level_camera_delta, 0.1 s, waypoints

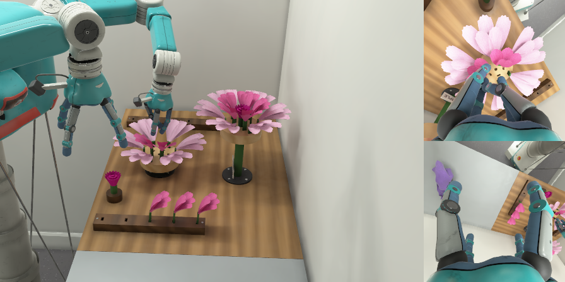R -213 499 838, 0 100 0, 43 0 90, 126, tips 0 -73 123, 72 0 123, 0 72 123, -72 0 123. L -146 759 1322, -19 98 0, -98 -19 -4, 0, tips 0 -21 111, 18 0 130, 0 -25 131, -18 0 130. Base. Camera 946, 2 52 85, 100 -4 0

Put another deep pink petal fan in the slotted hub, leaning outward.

R500499500t500500500i500500500m500500500r500500500 L495501470500552499500t500499499i500500500m500503499r500500500 B499500500
